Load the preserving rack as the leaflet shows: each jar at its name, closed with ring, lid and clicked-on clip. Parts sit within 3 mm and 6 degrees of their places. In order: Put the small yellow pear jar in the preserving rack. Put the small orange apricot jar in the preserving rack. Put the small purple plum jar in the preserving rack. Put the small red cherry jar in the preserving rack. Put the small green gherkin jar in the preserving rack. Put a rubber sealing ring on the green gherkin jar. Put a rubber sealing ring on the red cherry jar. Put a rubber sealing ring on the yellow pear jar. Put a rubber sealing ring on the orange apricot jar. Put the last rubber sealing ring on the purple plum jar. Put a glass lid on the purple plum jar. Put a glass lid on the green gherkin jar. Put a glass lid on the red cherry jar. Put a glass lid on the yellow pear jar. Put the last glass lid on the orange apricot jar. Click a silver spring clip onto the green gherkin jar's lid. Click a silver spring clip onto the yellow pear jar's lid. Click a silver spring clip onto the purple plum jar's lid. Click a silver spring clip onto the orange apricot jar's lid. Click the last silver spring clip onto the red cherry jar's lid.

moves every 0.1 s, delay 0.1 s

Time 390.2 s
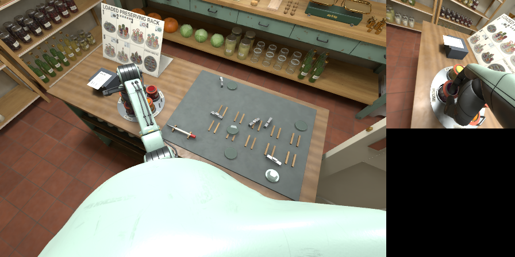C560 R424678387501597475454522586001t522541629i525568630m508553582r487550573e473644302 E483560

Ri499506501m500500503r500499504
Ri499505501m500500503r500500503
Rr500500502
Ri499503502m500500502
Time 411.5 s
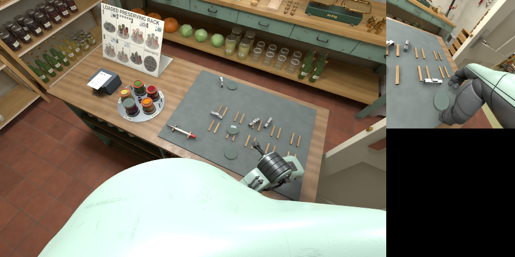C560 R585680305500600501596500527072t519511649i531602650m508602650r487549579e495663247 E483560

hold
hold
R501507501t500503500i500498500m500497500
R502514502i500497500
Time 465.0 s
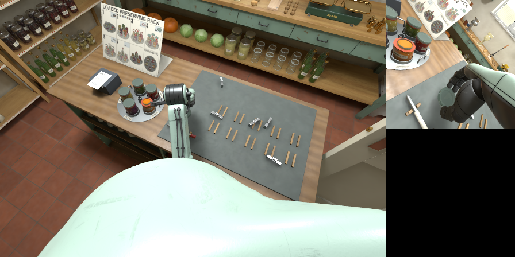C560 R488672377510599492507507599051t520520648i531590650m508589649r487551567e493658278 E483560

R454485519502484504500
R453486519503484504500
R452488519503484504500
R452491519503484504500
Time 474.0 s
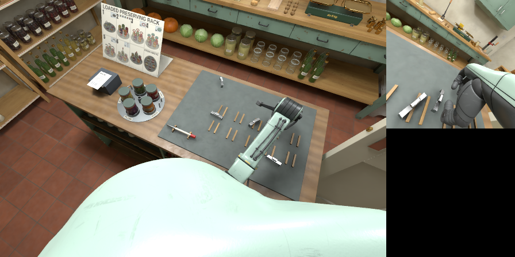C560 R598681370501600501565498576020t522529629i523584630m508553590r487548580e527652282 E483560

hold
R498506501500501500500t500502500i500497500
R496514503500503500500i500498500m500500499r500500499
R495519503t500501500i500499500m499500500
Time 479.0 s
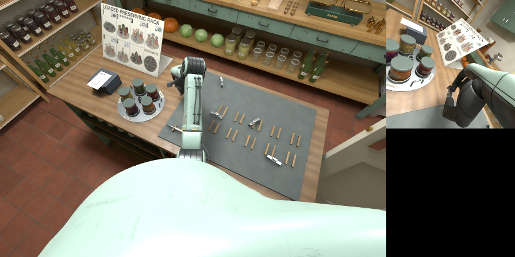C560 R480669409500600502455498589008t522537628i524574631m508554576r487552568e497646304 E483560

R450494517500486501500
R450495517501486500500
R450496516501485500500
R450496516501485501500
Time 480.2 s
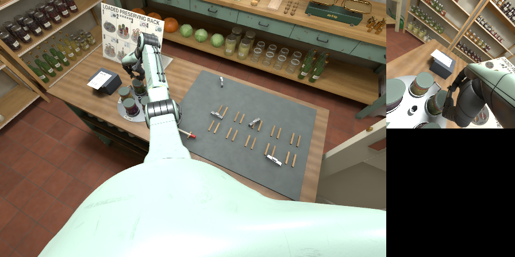C560 R426669427499600501415498552008t523537628i524574631m508554576r486552567e476617331 E483560

hold
R501500500500500501500
hold
hold
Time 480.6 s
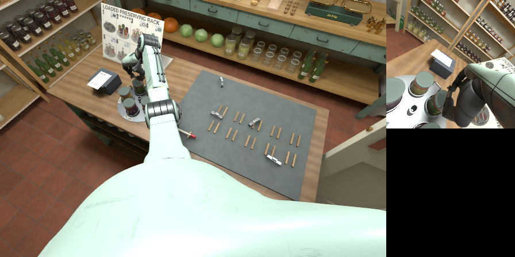C560 R426669427498600502415497552008t523537628i524574631m508554576r486552567e477617331 E483560

R500505502500497500500
R499510503499495500500
R499513502
R500515501500499500500
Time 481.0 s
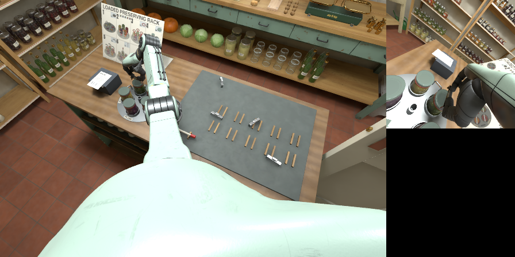C560 R426671428497600501413497548008t523537628i524574631m508554576r486552567e476613333 E483560

R500517500
R499516500i502489495
R500520499
R500525499
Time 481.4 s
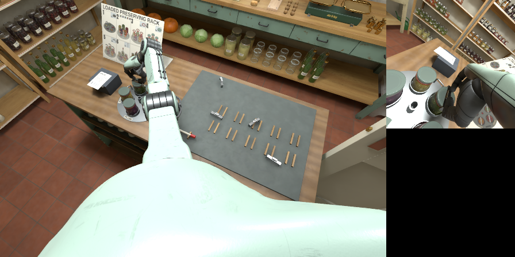C560 R426676429497600502412497548008t523537628i524574630m508554576r486552567e476611336 E483560

R500525499t500510497i502489496
R499521498
R499514498
R499506498
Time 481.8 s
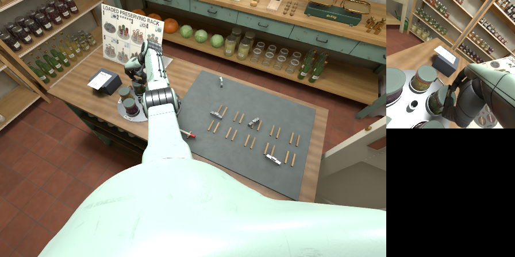C560 R426677430497600502412496548008t523536627i524574629m508554576r486552567e475609337 E483560

R500500498
R500495498
R500494498
hold
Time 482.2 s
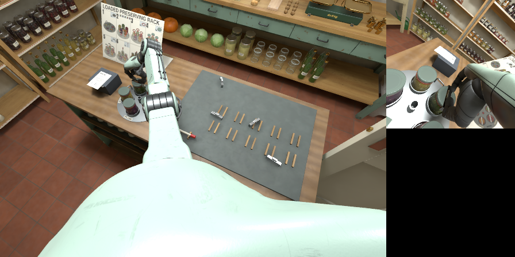C560 R426676428498600501412497548008t522536628i524573631m508554576r486552567e476612334 E483560

hold
hold
R500497500
R500495500
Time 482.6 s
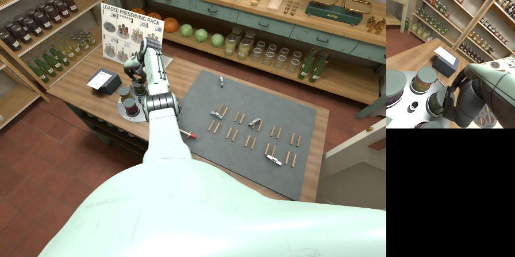C560 R426676428498600501412497548008t522536629i524573631m508554576r486552567e476612334 E483560

R500495500
hold
hold
hold
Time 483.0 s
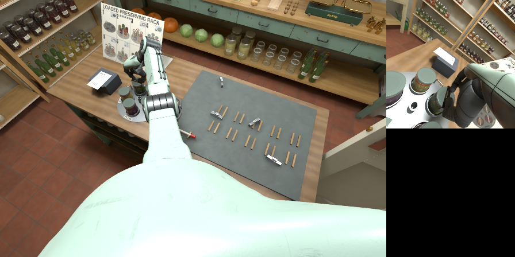C560 R426674428498600501412497548008t522536629i524573631m508554576r486552567e476612334 E483560

R500503499t502511495
R499508498
R499512498
R500517498
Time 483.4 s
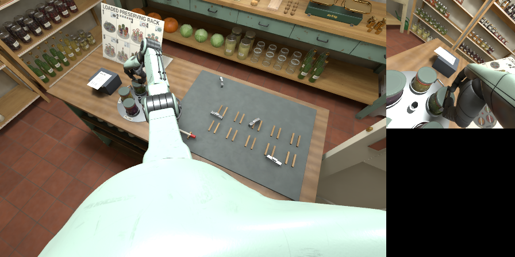C560 R426676428497600502412497548008t522536629i524573631m508554576r486552567e476612334 E483560

R500523498
R500527498
R499526498
R499522498
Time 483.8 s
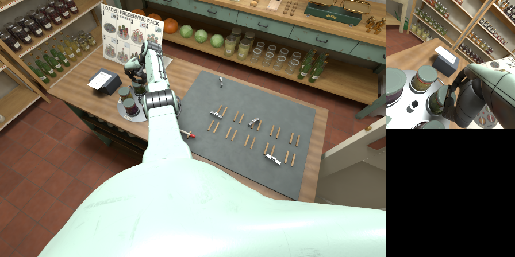C560 R425678430497600502412496548008t523537627i524574629m508554576r486552567e475610337 E483560

R499515498
R499507497
R499500498
R499495498
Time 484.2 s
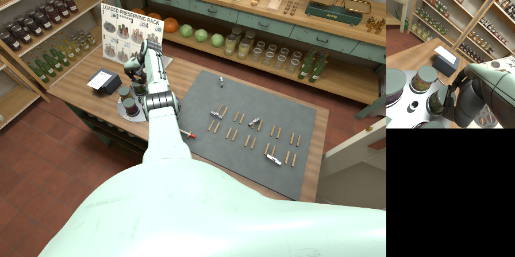C560 R426677428497600501412497548008t523537628i524574630m508554576r486552567e476611335 E483560

R500494498
hold
hold
hold
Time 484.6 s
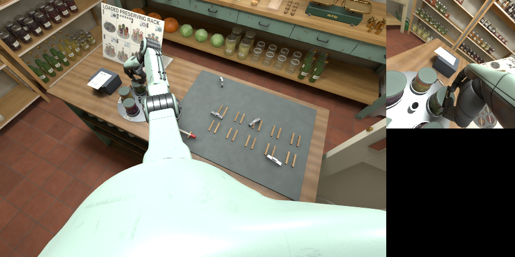C560 R426675428498600501412497548008t523536629i524573631m508554576r486552567e476613334 E483560

R500497500
R500495499
hold
hold
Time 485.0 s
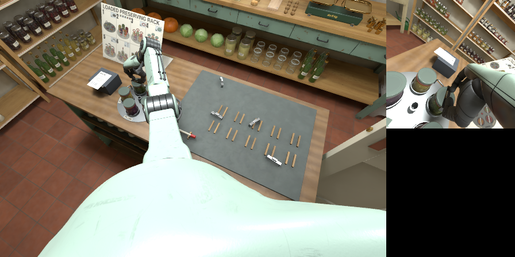C560 R426674428498600501412497548008t523536629i524573631m508554576r486552567e476613333 E483560

hold
R500502502
R501506503
R501511502
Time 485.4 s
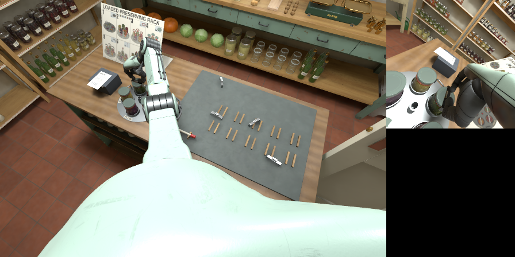C560 R426675428498600501412497548008t523536629i524573631m508554576r486552567e476612334 E483560

R501516500
R501522499
R500527499
R500526498
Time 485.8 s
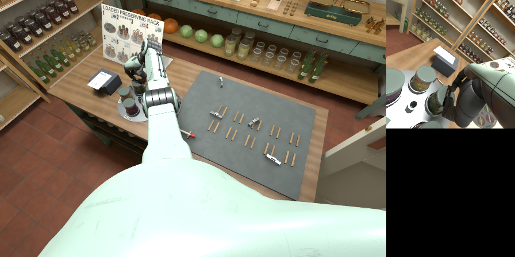C560 R426677431497600502412496548008t523537627i524574629m508554576r486552567e475609338 E483560

R500522497
R500515497
R500507497
R500500498
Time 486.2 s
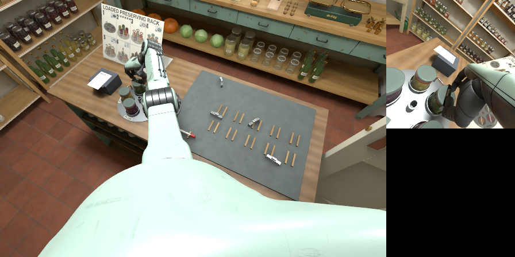C560 R426677430497600502412497548008t523537627i524574629m508554576r486552567e476609337 E483560

R500494498
R500494498
hold
hold
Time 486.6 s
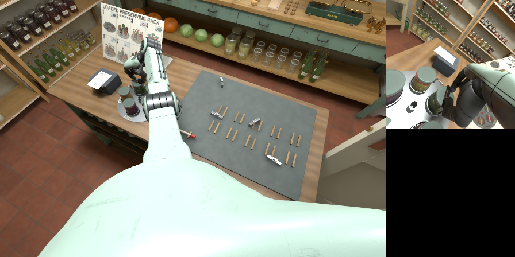C560 R426675429498600501412497548008t523537629i524573631m508554576r486552567e476611335 E483560

Rt500510496i502492496
Rt500506497i501495497m500501499
R500497499t500505498i501496498
R500495499
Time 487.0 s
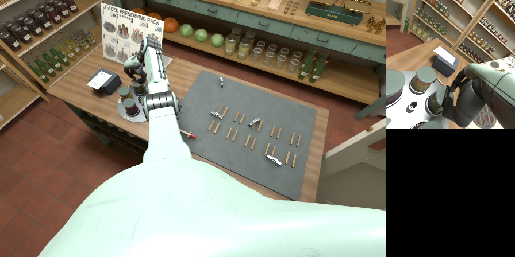C560 R426675428498600501412497548008t523537629i524573631m508554575r486552567e476611334 E483560

Rt500506497i501495497m500500501
Rt500507497i501494497
Rt500508496i501493496
Rt501509496i501492496
Rt501511495i501490495
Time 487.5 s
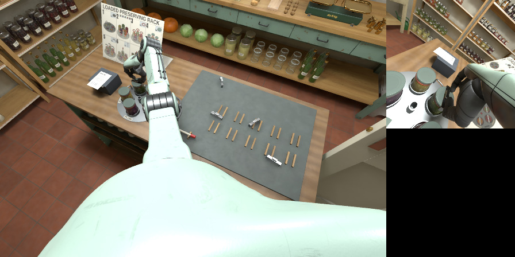C560 R426675428498600501412497548008t523537629i524573631m508555576r486552567e476612334 E483560

R500501500
R500503500t501509496i502492496
Rt500503499i500497499
Rt500499500i500501500
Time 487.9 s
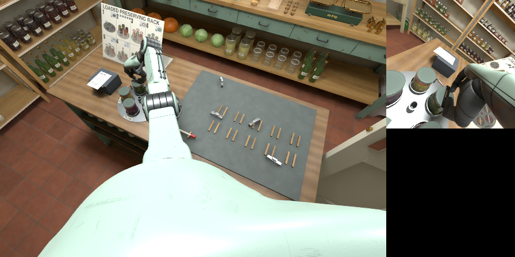C560 R426675429497600501412497548008t523537629i524573631m508555576r486552567e476611334 E483560

hold
Rt500498500i500502500
Rt500498500
Rt500496500i499503500
Rt500495500i499506500m500499505r500498505
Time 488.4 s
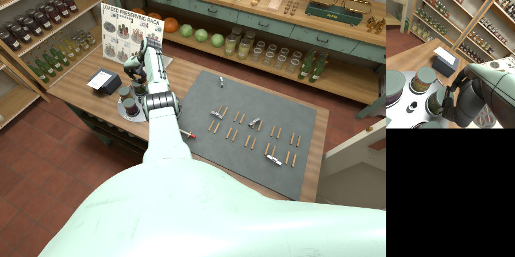C560 R426675429497600501412497548010t523535629i524575631m508555576r486552567e476611335 E483560

Rt500497500m500499507r501497508
Rt500499500m500500507r501497508
Rm500500507r500499507
Ri500500499m500499506r500500505
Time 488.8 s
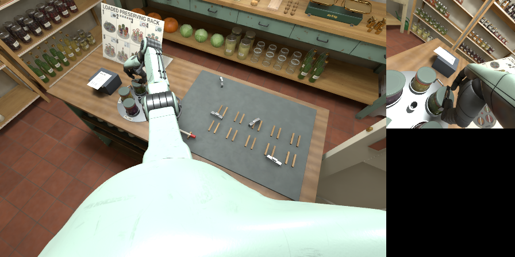C560 R426675428497600501412497548016t523532629i523580631m508554582r487548574e476611334 E483560

Rm500499505
hold
Rr500500501
Rm500500501
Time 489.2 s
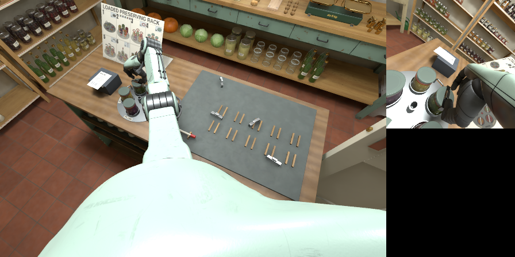C560 R426675428497600501412497548016t523532629i523580630m508553589r487548579e476611334 E483560

R499501498500497500500
R499502497500495499500
R499503497500496499500
R499505497
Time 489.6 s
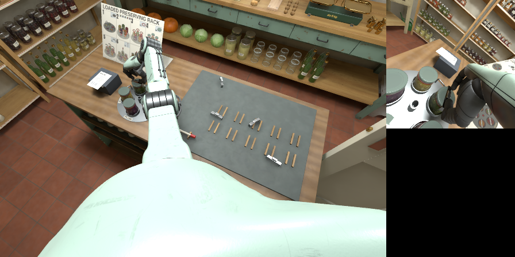C560 R426676428498600501410498544016t523532629i523580630m508553589r487548580e476610335 E483560

R500503499500499500500
R500501500
hold
Rt500502500i500499500
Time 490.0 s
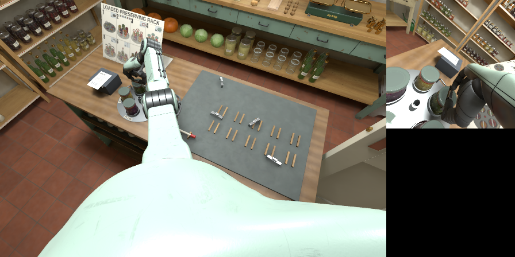C560 R426677427498600501409498542016t522532629i523580630m508553589r487548580e476609336 E483560

Rt500505500i501496500
hold
Ri501496500
Rt500497500i500496500
Rt500498500i499500500
Rt500502499i500497499m500500498r500500498
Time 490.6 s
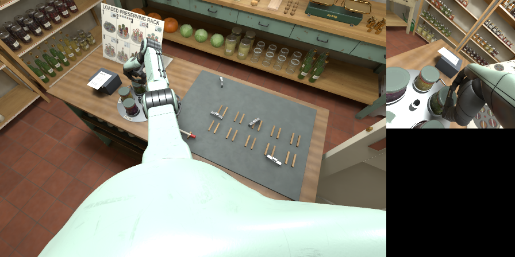C560 R426677427498600501409498542011t522534629i524575630m508553589r487548580e476609336 E483560

Rt501507497i501494497m500500496r500500496
Rt501509496i502492496
Rt501508497m500500496r500500496
Rt501509497i502491496m500500496r500500497
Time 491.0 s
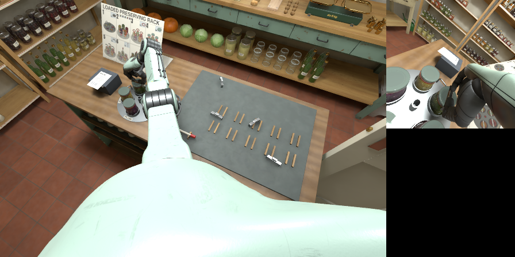C560 R426677427498600501409498542008t523536628i524575629m508553586r487548576e476609335 E483560

Rm500500496r500500497
Rm500500496r500501497
Ri501490496m500500496r500501497
R500498500500501500500
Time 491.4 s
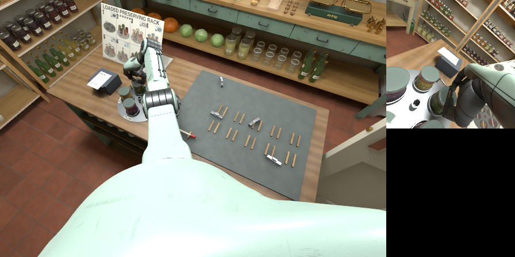C560 R426677427498600501409498542008t523537628i525575630m508553581r487549572e476609335 E483560

R500496500500502500500m500500497r500501497
R500496501500504500500
R500495501500505500500m500501498r500501498
R500496500500504500500m500501498r500501498
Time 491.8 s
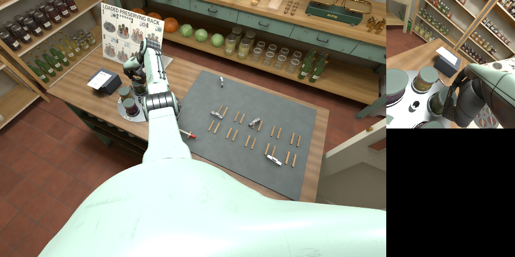C560 R426676427498600501411498546008t523536628i524574630m508553577r486550569e476611334 E483560

hold
hold
hold
R500501500
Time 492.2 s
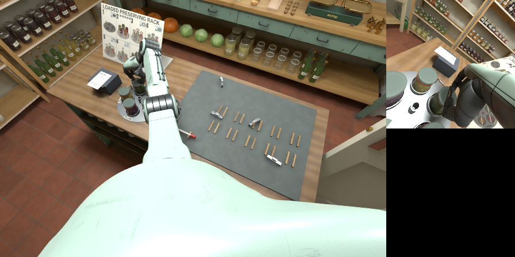C560 R426676427498600501413498549008t523536628i524574630m508554576r486551567e476613333 E483560

R500504500t500507498i501493497
Rt500502499i500497499
Rt500499500i500501500
hold
Rt500499500i500501500
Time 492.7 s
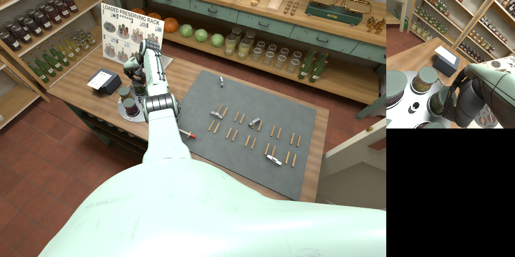C560 R426677428498600501413498549010t523536629i524575631m508554575r486551567e476613334 E483560

Rt500499500i500501500
Rt500496501i500503500
Rt500495501i499504500
Rt500497500i499504500
Ri500502500
Rt500500499
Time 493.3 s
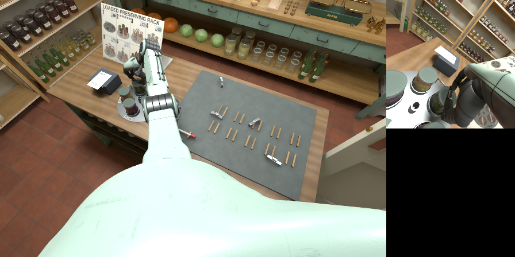C560 R426677428498600501413498549017t523531629i523580630m508554575r486551567e476613334 E483560

Ri500499500
hold
Rt500501500
hold
R500499500
R500491500
R502483500t500499500i500502500m500499503r500499503
R509480497500504500500t500496500i500505500m500498508r500499506
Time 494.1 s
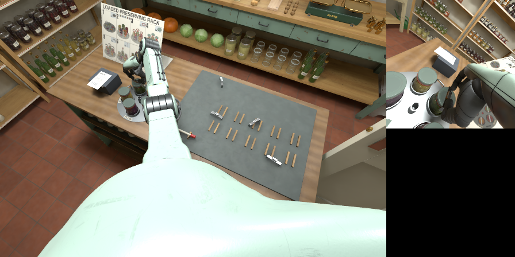C560 R426674428498600501413498549015t523532628i523579630m508554576r486551567e476613333 E483560

R517482493500508500500m500499510r500499508
R525489490500510500500m500499508r500499507
R531496488499512500500m500501506r500499506
R536500486499514500500i499500500r500499504
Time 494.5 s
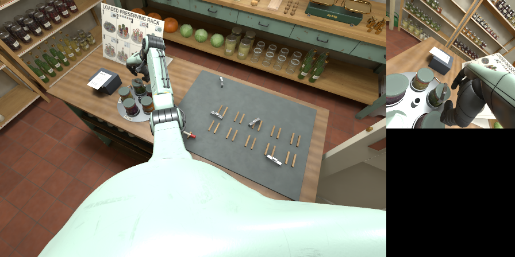C560 R434668424498600502419498559020t523529628i523584630m508552586r487549576e479623328 E483560

R542501484499516500500m500501503
R547502482499518500500
R550503481499519499500r500500501
R550503481499519499500
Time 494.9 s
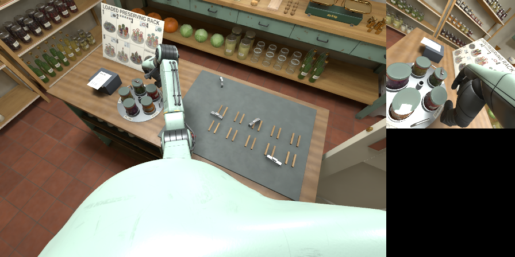C560 R453668417498600502437497577021t523529628i522584630m508553590r487549579e487636316 E483560

R549504482499518499500
R549504482499518499500
R549504482499519500500
R549505482500519500500
